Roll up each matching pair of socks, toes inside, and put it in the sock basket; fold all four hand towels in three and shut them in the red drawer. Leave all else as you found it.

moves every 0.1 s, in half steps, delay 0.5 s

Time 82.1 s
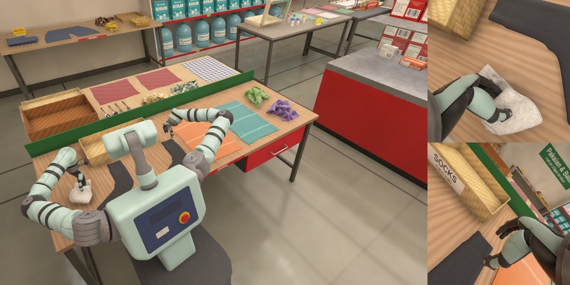C540 R434747557500600500435500576051t513508605i517571605m504571606e517687511 L335762461524573436526432432031t513483604i518439605m503439605e327716399

L502472494525500510500
L501470491528500509500
L501472491528500509500
L501476491526500508500
L501478491526502508500
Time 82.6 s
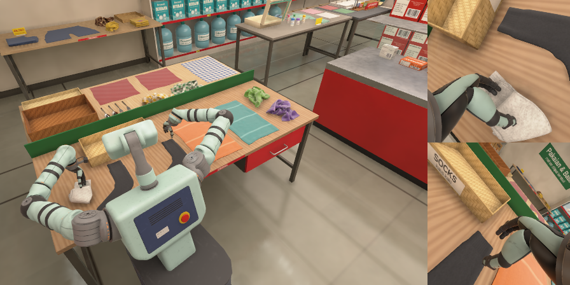C540 R434747558500600500435500576051t513508605i517571605m504571606e517687511 L333758465520581445529442424059t513496605i518425605m503425605e326716397

L503480488526504508500e496520463
L505482482524506507500
L506484477524506507500
L508488474526506508500
L510490471524506507500
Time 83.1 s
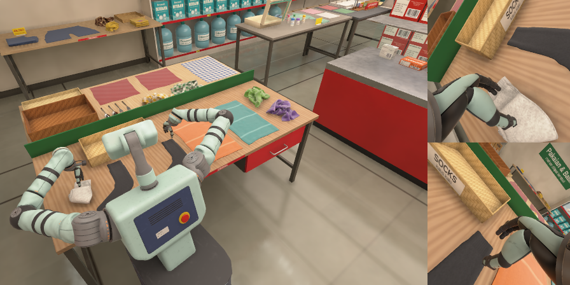C540 R434747557500600500435500576051t513508605i517571605m504571606e517687511 L333752465512594468533466412060t513497604i518425605m503424605e323717386

L511490469523506506500
L510490471520506506500
L507494476515506506500
L505496482511504502500
L504498491507502500500
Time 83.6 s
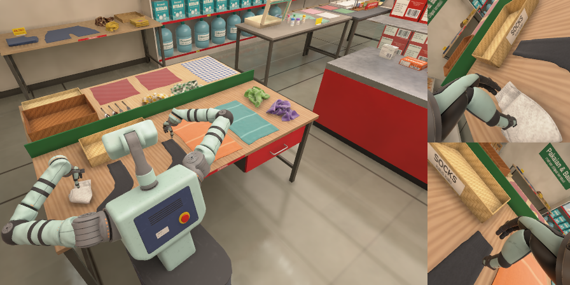C540 R434747557500600500435500576051t513508605i517571605m504571606e517687512 L334748461503600492530491405060t513497604i518425605m503424605e322721372

L502498497503500499500
hold
hold
L503502492502502501500
L505506486504506501500
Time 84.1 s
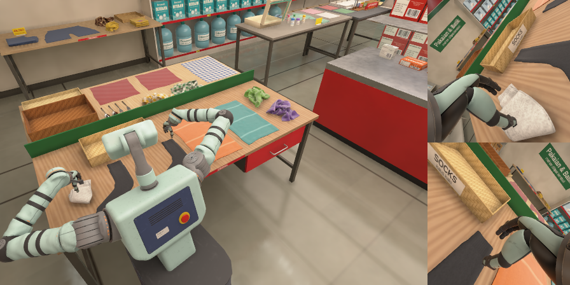C540 R434747557500600500435500576051t513508605i517571605m504571606e517687512 L336747455497600509525509404060t513497604i518425605m503424605e323723359

L506512480506510502500
L507518476509512501500
L507522476512514501500
L506524480511516502500e517530464
L503528488509512501500
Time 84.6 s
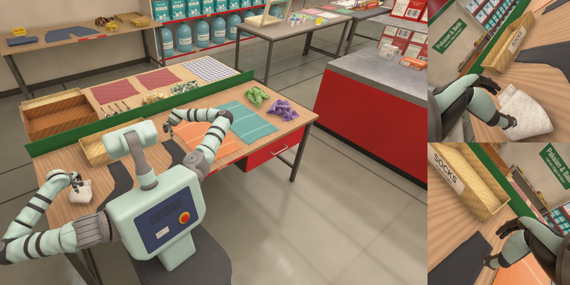C540 R434747557500600500435500576051t513508605i517571605m504571606e517687512 L337748454497599511524511404060t513497604i518425605m503424605e323724358

L502530494504508501500
L502532497502504501500
L503532499
L502530501
L501526503
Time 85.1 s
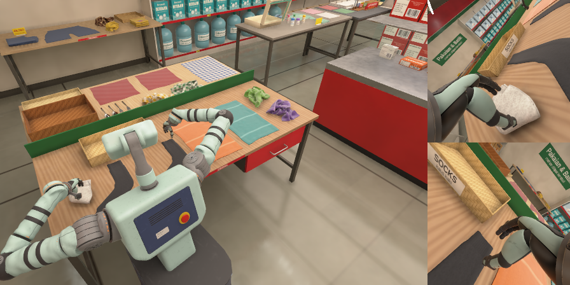C540 R434747557500600500435500576051t513508605i517571605m504571606e517687512 L338754449498598520511520403060t513497604i518425605m503424605e326728347

L501520503
L502514501
hold
L501500498m500501500
hold
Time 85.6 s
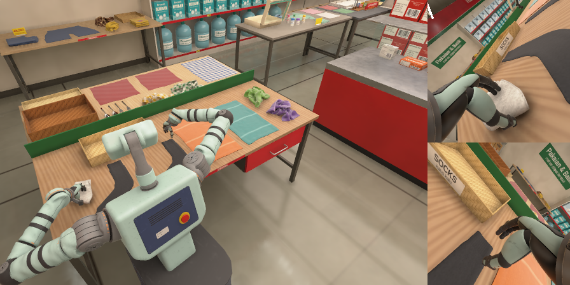C540 R434747557500600500435500576051t513508605i517571605m504571606e516687512 L338763449498598521509521403060t513497604i518425605m503424605e330735345

hold
L500498500t500495500i500506500m500505500
L501498503
Lt500495500i500506500m500505500
L501500503t500495500i500505500m500505500
Lt500495500i500505500m500505500
L500500500i500505500
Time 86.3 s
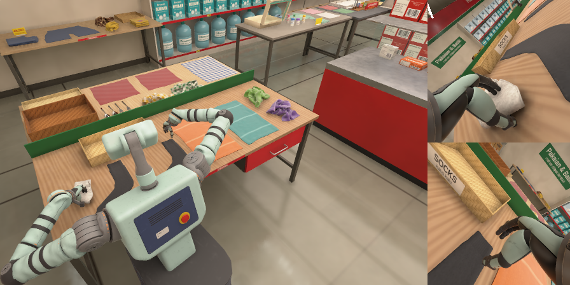C540 R434747557500600500435500576051t513508605i517571605m504571606e516687512 L338766450498598522509522403060t513497604i518425605m503424605e331737345

L499500502t500496500i500505500m500505501
L501500503t500496500i500505500
L501500503t500496500i500505500m500505500
Lt500496500i500505500m501505500
L499500502t500496500i500505500m501505500
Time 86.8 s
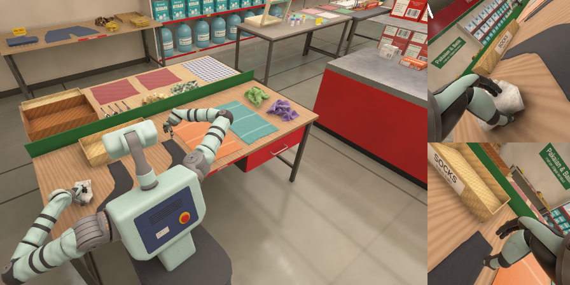C540 R434747557500600500435500576051t513508605i517571605m504571606e516687512 L338766451498598522509522403046t513490604i518432605m503430605e330738346

L501500503t500496500i500505500
Lt500496500i500505500m500505500
L502502501t500496500i500506500m500505500
L501502503t500496500i500506500m500505500
L501502503t500496500i500507500m500505500
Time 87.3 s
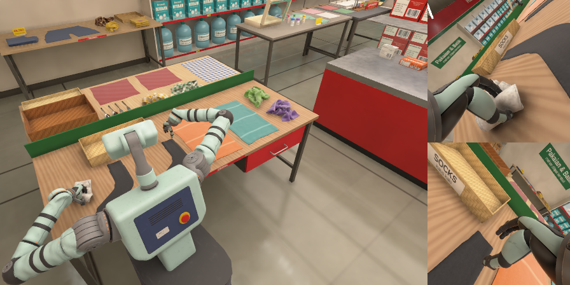C540 R434747557500600500435500576051t513508605i517571605m504571606e516687512 L338766452498598522509522403037t513485605i518437605m503434605e330738347

L499502502t500495500i500507499m500505500
L499502502i500508499m500505500
L502504501t499494500i500508499m500505500
L502504501i500504499m500505500
L499504502t500493499i500502499m500505500
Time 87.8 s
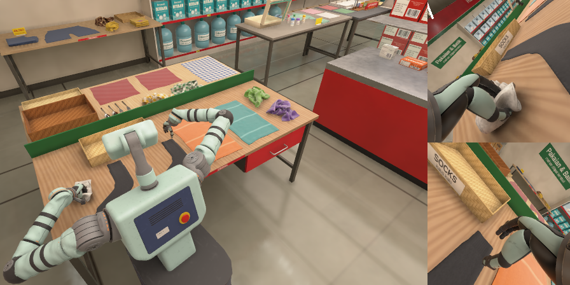C540 R434747557500600500435500576051t513508605i517571605m504571606e516687512 L338765453498598522509522403028t513481605i518442606m503439605e330739348

L499504502t500492499m500505500
Lt500491497i499507498m500502499
Lt502480493i499515495m501505498
Lt503470486i499522491m501509496
Lt503470485i499522490m501510496
